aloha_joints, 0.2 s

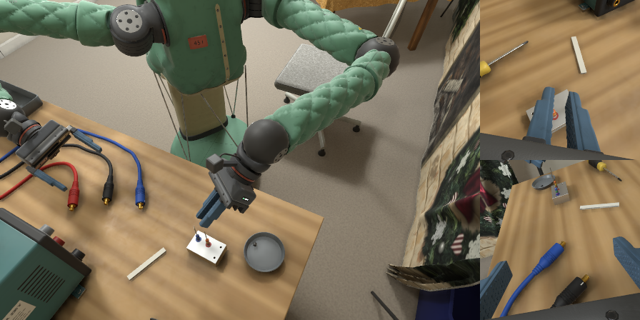R joints 55 118 -61 132 -28 22 -54, 534 -514 130, 73 54 -42, 57 -82 -8, 110. L joints 90 13 -81 87 -82 50 -27, 801 -302 125, 10 -75 -65, -97 6 -22, 14. Torso joints 448. Camera 1109 -354 704, -56 26 -79, 46 89 -4
[1.577, 0.220, -1.412, 1.519, -1.435, 0.872, -0.477, 0.13, 0.960, 2.056, -1.056, 2.311, -0.486, 0.379, -0.936, 1.00, 0.448]

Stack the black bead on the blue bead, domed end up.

[1.581, 0.212, -1.408, 1.492, -1.411, 0.935, -0.655, 0.13, 0.961, 2.056, -1.057, 2.311, -0.486, 0.380, -0.936, 1.00, 0.448]
